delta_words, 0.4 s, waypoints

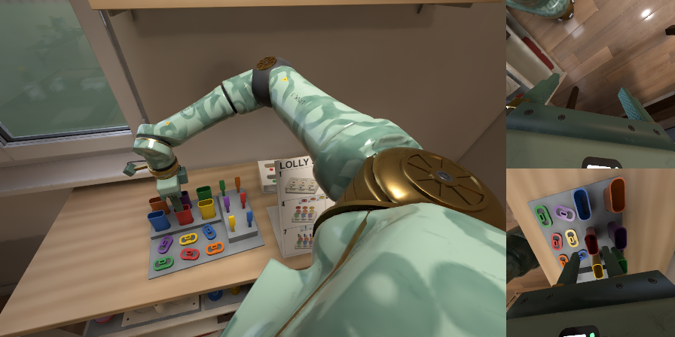R -220 475 374, 1 100 1, -30 0 95, 42. L -470 618 -275, 0 100 0, -58 0 -81, 110. Base. Head -54 43. Camera 1416, 0 68 73, 100 0 0

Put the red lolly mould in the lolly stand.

R left 4 down 58 away 3 tipnear 1 tipleft 1 L right 0 B500500500 E500500
